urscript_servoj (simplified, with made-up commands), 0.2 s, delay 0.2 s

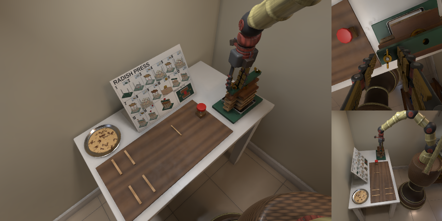R joints -6 21 30 82 0 46 168, 648 69 209, 1 1 -100, 30 -95 0, 44. Torso joints 255. Camera 47 335 801, 62 6 -78, -1 -100 -8
servoj([-0.1078, 0.3747, 0.5219, 1.4241, 0.0079, 0.8055, 2.9384])
rq_move(170)
set_torso([0.255])

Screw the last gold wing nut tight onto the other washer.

servoj([-0.1079, 0.3680, 0.5252, 1.4297, 0.0052, 0.8027, 2.2498])
